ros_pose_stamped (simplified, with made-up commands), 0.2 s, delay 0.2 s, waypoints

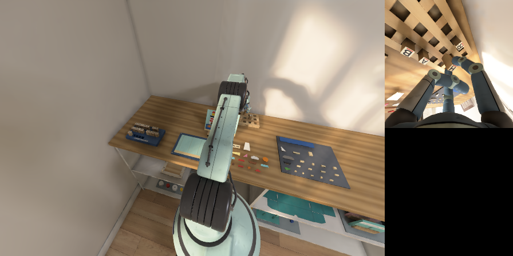R -143 -736 93, -38 -17 -91, -83 -37 42, 26, tips 0 28 102, 16 7 150, -16 8 150. Base. Head -73 46. Camera -9 133 728, 20 -67 -72, -96 -28 0
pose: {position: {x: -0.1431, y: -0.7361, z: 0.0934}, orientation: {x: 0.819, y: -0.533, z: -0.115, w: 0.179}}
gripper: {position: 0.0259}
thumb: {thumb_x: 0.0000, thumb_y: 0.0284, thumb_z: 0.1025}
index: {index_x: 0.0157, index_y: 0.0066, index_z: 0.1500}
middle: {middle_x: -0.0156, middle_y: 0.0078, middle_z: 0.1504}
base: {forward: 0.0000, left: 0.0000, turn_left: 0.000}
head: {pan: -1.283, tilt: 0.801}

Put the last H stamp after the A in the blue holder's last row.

pose: {position: {x: 0.0092, y: -0.7222, z: 0.1234}, orientation: {x: 0.945, y: -0.293, z: -0.070, w: 0.130}}
gripper: {position: 0.0118}
thumb: {thumb_x: 0.0000, thumb_y: 0.0284, thumb_z: 0.1017}
index: {index_x: 0.0109, index_y: 0.0061, index_z: 0.1487}
middle: {middle_x: -0.0103, middle_y: 0.0067, middle_z: 0.1487}
base: {forward: 0.0008, left: 0.0000, turn_left: 0.000}
head: {pan: -1.266, tilt: 0.790}
